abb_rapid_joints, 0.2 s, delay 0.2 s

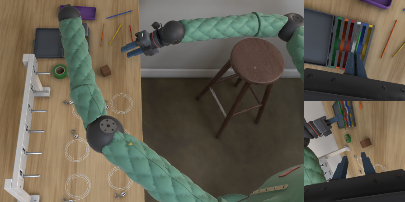R joints 84 33 -82 99 74 -40 103, 893 73 937, 46 69 -55, -30 -46 -83, 35. L joints 96 18 -103 44 106 -72 -13, 1112 171 855, 18 -15 -97, -60 -80 2, 4. Torso joints 504. Camera 251 584 2127, 31 -34 -89, -63 -77 7
T_ROB_R: MoveAbsJ [84.5,33.0,-81.6,98.7,74.4,-40.1,103.2], vmax, fine, tool0;
T_ROB_R: g_MoveTo 34.7;
T_ROB_L: MoveAbsJ [95.9,18.4,-103.5,44.1,105.8,-72.1,-12.7], vmax, fine, tool0;
T_ROB_L: g_MoveTo 3.6;
Set_torso [503.6];

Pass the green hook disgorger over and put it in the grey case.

T_ROB_R: MoveAbsJ [84.5,33.0,-81.6,98.8,74.4,-40.1,103.2], vmax, fine, tool0;
T_ROB_L: MoveAbsJ [95.9,18.4,-103.7,44.4,105.2,-71.5,-12.6], vmax, fine, tool0;
T_ROB_L: g_MoveTo 0.1;
